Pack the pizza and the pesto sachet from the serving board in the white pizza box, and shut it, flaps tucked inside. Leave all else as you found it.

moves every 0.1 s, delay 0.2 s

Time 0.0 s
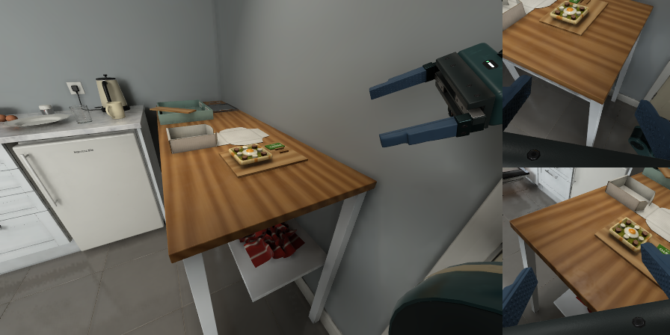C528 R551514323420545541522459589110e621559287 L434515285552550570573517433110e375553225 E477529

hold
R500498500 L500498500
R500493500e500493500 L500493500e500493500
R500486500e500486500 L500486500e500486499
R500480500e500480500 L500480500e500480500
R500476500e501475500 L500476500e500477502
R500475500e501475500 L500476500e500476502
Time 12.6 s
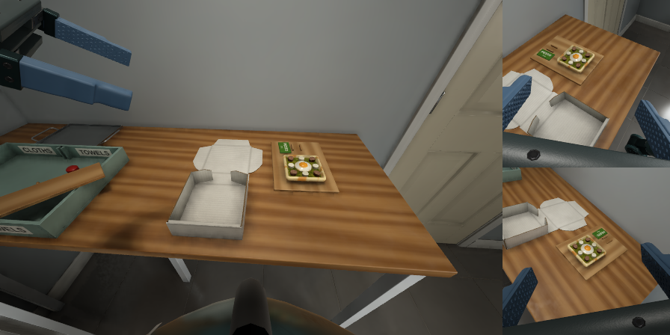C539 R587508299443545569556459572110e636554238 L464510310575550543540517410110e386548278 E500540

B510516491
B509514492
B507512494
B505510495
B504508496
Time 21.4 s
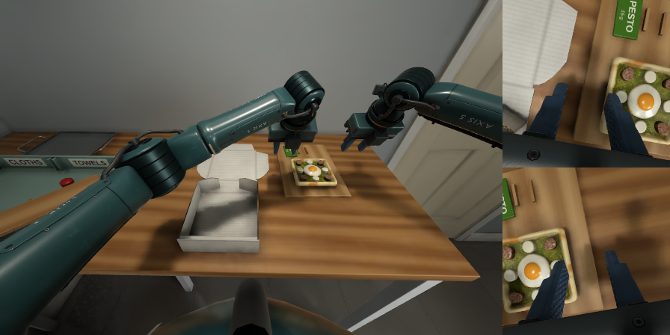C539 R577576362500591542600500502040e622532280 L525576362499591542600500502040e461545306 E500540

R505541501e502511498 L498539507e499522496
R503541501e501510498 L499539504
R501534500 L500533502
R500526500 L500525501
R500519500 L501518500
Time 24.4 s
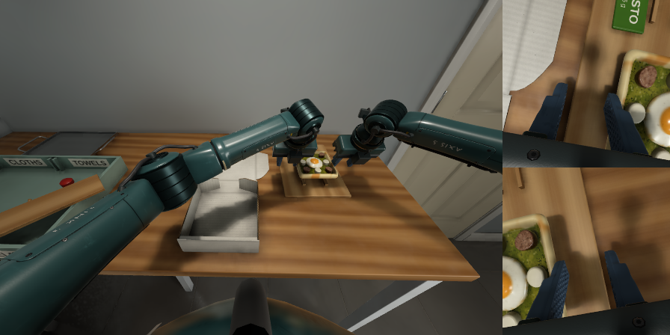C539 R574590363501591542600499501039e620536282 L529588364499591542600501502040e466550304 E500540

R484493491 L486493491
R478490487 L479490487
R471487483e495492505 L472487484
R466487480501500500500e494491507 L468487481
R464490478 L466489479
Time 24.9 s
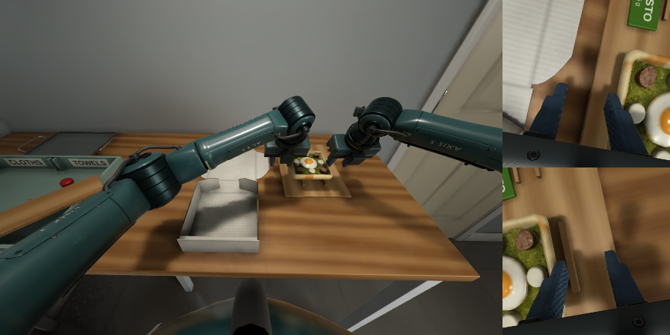C539 R565586357500591542600499501040e619535283 L520584359499591542600500502040e454552306 E500540

R464493478 L465492479e459499500
R464495479500500501500 L465495479500501500500e458498498
R463498478 L464498478e458496496
R463500478 L463500477e459494494
R463501478 L463500478e459496491
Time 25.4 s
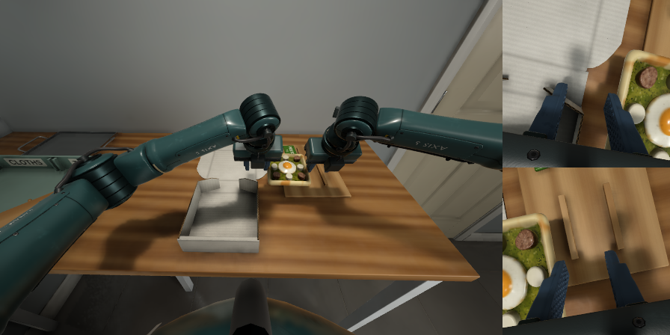C539 R545582345501590543600499500040e612532290 L501580347499590543600500501040e432552305 E500540

R463501478 L464501478e460498488
R463501478 L464501478e459493486
R463501478 L463501477e458494483
R463501477500501501500 L464500478e461497481
R465500479 L465500479499501500500
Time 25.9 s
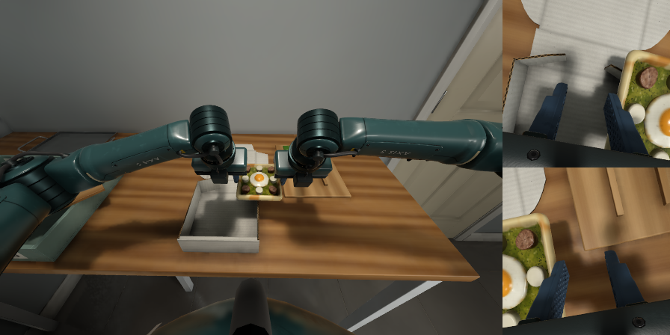C539 R525583333501590543600499500040e599531300 L481581335499590543600500501040e410550298 E500540

R467500480 L467500480
R472501483 L472501483
R478501487 L478501486
R486501492 L486500490
R491500495 L492499494
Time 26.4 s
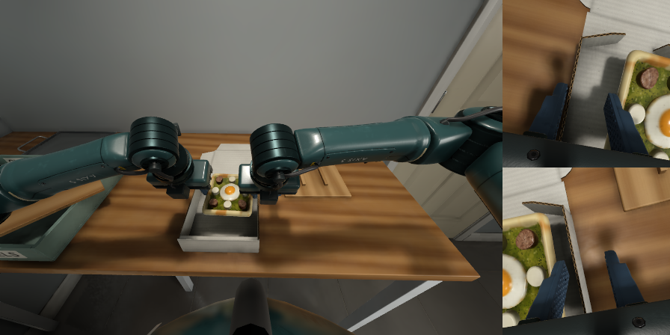C539 R509583323501590543600499499040e583531306 L465581325500591542600500500040e394549286 E500540

L496500497
L499500499
R500500500
hold
L500500500
R500503500 L501503500
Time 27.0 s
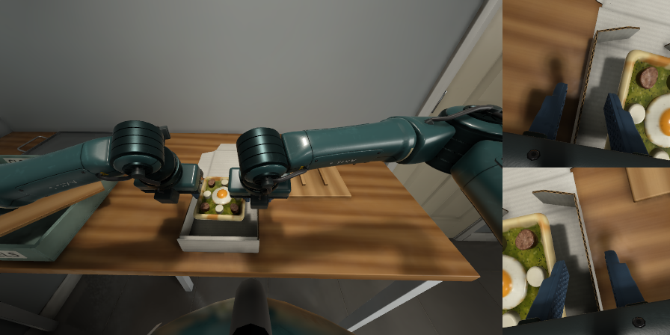C539 R507583321501590543600500499040e581531307 L463581324499591542600500500040e392549284 E500540

R500508500 L501508500
R501515500 L502515499
R501520500 L502520499
R501524500 L501524500
R500525500 L500525500
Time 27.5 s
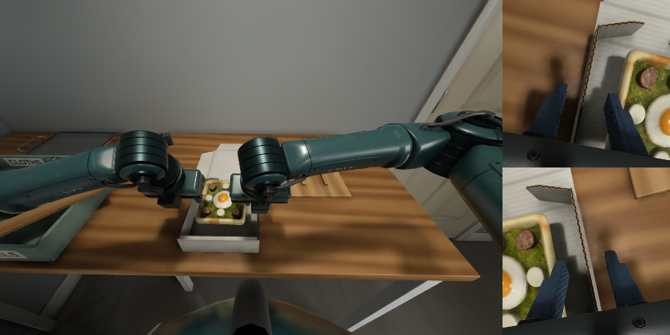C539 R508589321501590543600500499040e581535307 L463587324499591542600501500040e392552284 E500540

R499524500 L500524500
R499521500e498509500 L500521500
R500515500e499504500 L501515500
R500510500 L501510499500500499500
R500507500 L501506499
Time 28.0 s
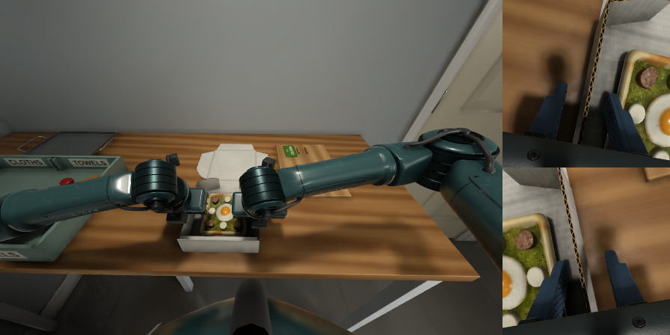C539 R508601321501590543600499499040e580541307 L463599324499591542600501500040e392557281 E500540

R499505500 L500504500
L500504500
hold
hold
R503504500 L497502500
R506502500 L494501500
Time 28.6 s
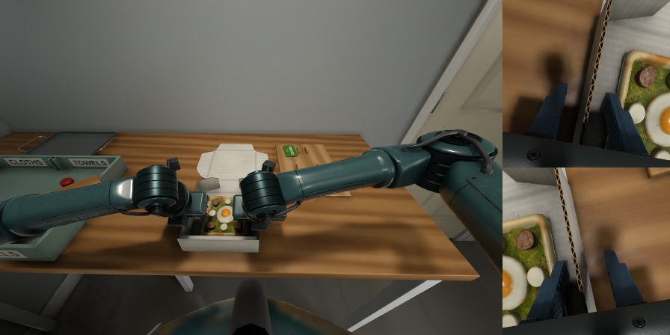C539 R508602322500590543600500499039e580541307 L463600324500590543600500500040e391558281 E500540

R509501500 L491500500
R510500500 L491498500
R507492500 L494491501
R503482500 L498483501
R500470500 L500472500
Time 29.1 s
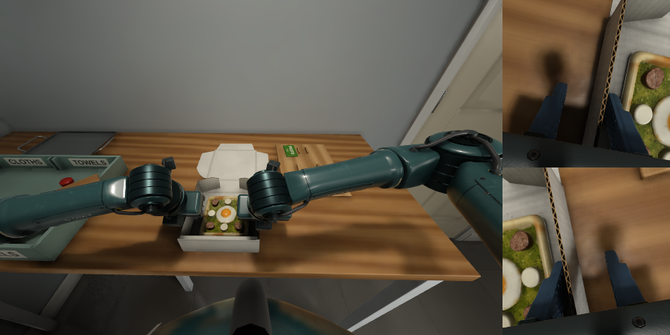C539 R511601321500590543600500499040e584540306 L460599324500591542600500500040e389556278 E500540

R501464501 L500465502e503482508
R505469511 L498468510e501481507
R510478523501499499523 L495476521500501500460e501487505
R514490537502498500500 L492488535500502500500
R517498546503499500500 L490497545499502500500
